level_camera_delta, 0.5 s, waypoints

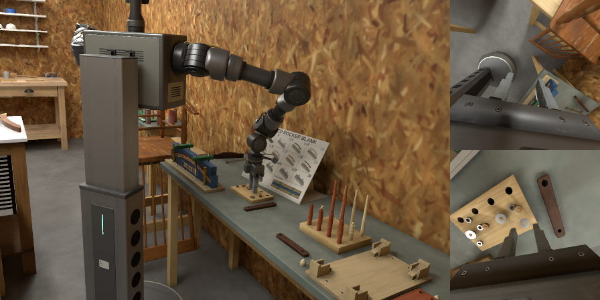R 153 605 1567, 0 100 0, 27 0 -96, 33. L -475 359 2012, 0 100 0, 67 0 75, 48. Base. Camera 667, 1 27 96, 100 -5 0

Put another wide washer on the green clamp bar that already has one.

R499532501499500499497 L500500501
